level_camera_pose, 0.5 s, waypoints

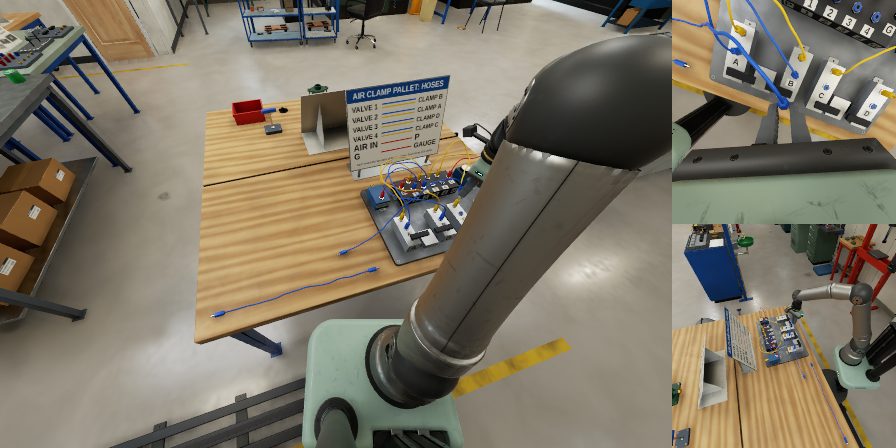R 374 472 450, -7 100 7, 73 0 68, 14. Base. Head 0 55. Camera 714, 0 82 58, 100 0 0
R593618362493600507573500568014 B500500500 E500500

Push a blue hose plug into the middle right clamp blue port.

R613634372483591538591500541000
